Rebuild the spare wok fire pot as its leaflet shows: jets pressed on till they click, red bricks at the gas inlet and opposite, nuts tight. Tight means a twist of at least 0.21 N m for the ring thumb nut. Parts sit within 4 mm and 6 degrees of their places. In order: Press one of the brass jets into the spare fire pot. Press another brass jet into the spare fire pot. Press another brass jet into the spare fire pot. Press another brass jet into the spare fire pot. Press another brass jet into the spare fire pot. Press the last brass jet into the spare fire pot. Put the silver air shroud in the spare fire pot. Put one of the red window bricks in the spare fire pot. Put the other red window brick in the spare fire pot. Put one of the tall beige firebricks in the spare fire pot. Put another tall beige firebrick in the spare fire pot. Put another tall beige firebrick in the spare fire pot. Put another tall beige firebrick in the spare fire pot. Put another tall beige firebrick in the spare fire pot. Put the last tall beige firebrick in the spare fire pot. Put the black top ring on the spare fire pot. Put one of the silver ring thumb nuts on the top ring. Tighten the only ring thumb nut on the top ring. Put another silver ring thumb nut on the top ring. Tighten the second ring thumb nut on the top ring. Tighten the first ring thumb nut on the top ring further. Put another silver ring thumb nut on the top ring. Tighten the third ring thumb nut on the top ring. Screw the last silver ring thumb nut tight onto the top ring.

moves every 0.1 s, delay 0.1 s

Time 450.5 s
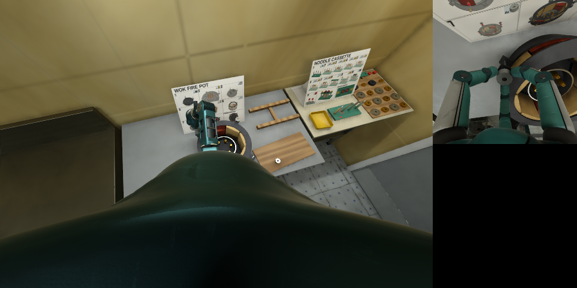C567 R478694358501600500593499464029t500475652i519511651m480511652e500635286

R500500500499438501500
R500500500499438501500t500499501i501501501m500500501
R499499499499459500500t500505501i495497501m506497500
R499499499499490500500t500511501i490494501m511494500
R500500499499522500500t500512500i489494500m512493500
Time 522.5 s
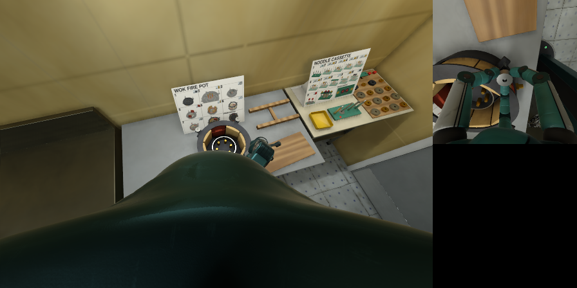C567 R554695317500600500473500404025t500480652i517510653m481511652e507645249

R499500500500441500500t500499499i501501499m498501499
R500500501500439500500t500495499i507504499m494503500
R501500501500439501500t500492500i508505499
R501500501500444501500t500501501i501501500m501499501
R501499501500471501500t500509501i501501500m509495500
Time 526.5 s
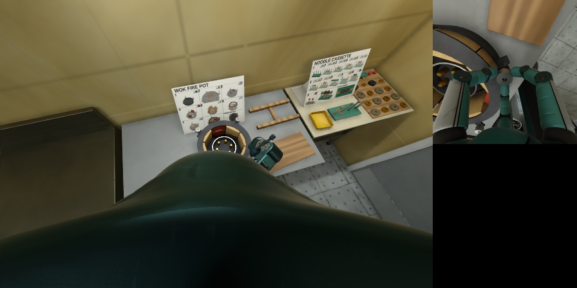C567 R554695317500600499514499401028t500477651i519511652m481511651e511645252

R501500501500439500500t500497502i505503501m497502502
R500499501500459501500t500504501i502501501m503498501
R500499500499490501500t500511501i501501501m509495501
R500500499499522500500t500512500m510494500
R500500499499545500500t500502499i495497499m504498498
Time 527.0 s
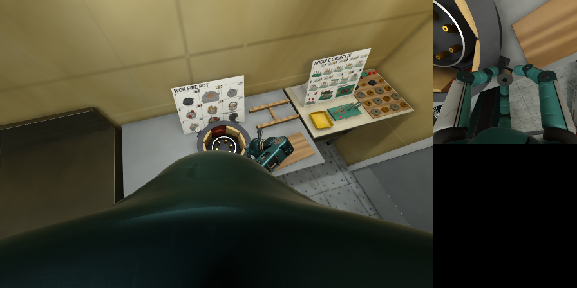C567 R554695317500600500577500436030t500479653i524514653m481511653e520642260

R500500499500558500500t500510493i482489492m516491490
R501501500500562499500t500521486i470483481m527484479
R502500501500561499500t500528482i468482476m530482475
R502499500501559499500i470482478m529483478
R502498500501543499500t500515493i482489490m517490490
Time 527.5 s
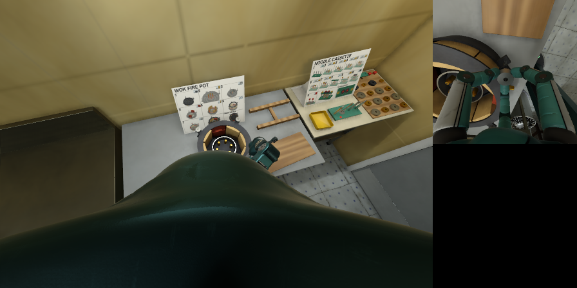C567 R554695317499600499486499401021t500481651i518510650m485509650e510645251

R502498499501514499500t500501500i498499500m502499500
R502498499500484499500t500498500i501500500m499500500
R501499499500460499500t500498500i501501500m499501500
R501500499500445499500t500499499i502501499m499501499
R501500500500439500500t500498500i502501500m499501499
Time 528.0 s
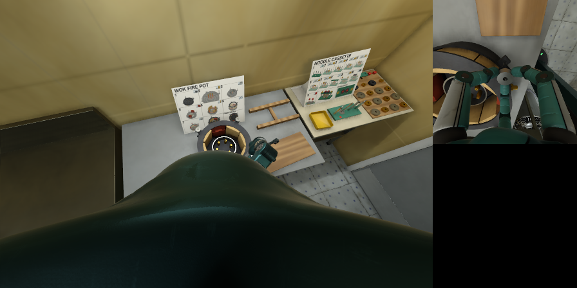C567 R554695317500600500496500400027t500478651i520511651m482510652e509645250

R501500501500437501500t500494500i505503501m494504500
R501500501500437501500t500492501m493504501
R500499500500449501500t500503501i499499502m502499502
R499499501500478501500t500510501i492495501m508495501
R499500500500511501500t500512500i491495500m509495500
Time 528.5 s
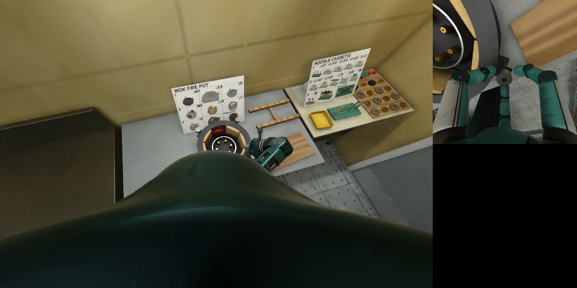C567 R554695317501600500578499437038t500472652i524514652m477513652e520643260

R499500499500539500500t500507499i492495499m504498499
R499500499500555500500t500512493i485491491m518490489
R499500499500561500500t500523486i472484480m530483478
R499500500500561500500t500529481i467481472m535480471
R499499500501558499500i468482474m534480473
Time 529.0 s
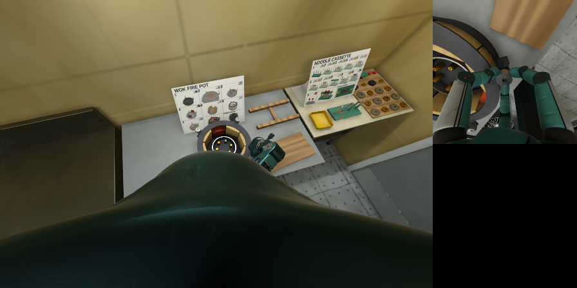C567 R554695317500600499524499403022t500480652i517510652m483510652e513645253

R499498501501550499500t500520489i477487484m525485483
R499498501501523499500t500506498i493496497m508495497
R500498501501494499500t500499500i501500500m499500500
R500499501500466500500t500499500i501500500m499501500
R500500501499449500500t500498500i501501500m499501500
